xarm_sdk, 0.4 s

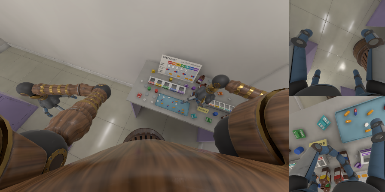R 386 -471 91, -1 0 -100, 100 5 -1, 2, tips 0 -10 163, 131 0 169, 0 12 163, -138 0 165. L 437 651 72, 0 0 -100, 69 -73 0, 195, tips 0 110 179, 110 0 179, 0 -110 179, -110 0 179. Camera 97 -6 841, 44 -3 -90, -8 -100 0
right.set_servo_cartesian([385.9, -471.4, 90.9, -179.6, 0.0, 93.1])
right.set_gripper_position(8)
right.move_thumb(0.0, -9.8, 162.7)
right.move_index(131.4, 0.1, 168.5)
right.move_middle(-0.2, 11.7, 162.5)
right.move_ring(-137.9, 0.0, 164.6)
left.set_servo_cartesian([436.5, 650.6, 71.8, -179.9, -0.2, 43.4])
left.set_gripper_position(850)
left.move_thumb(0.0, 109.7, 178.9)
left.move_index(109.8, 0.0, 178.8)
left.move_middle(0.0, -109.8, 178.8)
left.move_ring(-109.8, 0.0, 178.8)

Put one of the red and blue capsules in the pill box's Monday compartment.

right.set_servo_cartesian([393.1, -560.2, 76.0, -179.5, 0.1, 99.3])
right.set_gripper_position(2)
right.move_thumb(0.0, -8.5, 161.8)
right.move_middle(-0.2, 8.9, 160.6)
right.move_ring(-138.9, 0.0, 164.1)
left.set_servo_cartesian([436.9, 650.7, 71.7, -179.9, -0.2, 43.4])
